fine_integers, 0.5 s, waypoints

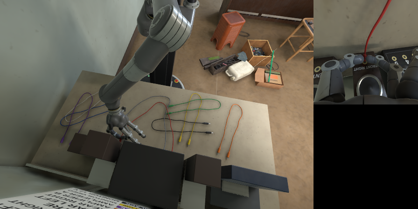R 682 -79 43, 54 18 -82, -2 98 21, 4, tips 0 -17 158, 30 125 156, 0 10 161, -30 122 159. Base. Camera 817 158 863, -42 -10 -90, -22 98 0
68184,-7858,4266,570,25607,2747,402,0,-1733,15837,3034,12541,15578,0,999,16129,-3034,12230,15915,0,0,0

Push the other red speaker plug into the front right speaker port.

69348,-7751,4342,233,25549,2892,0,0,-1022,15436,3034,12628,15524,0,-197,15422,-3034,12629,15514,9,1,2
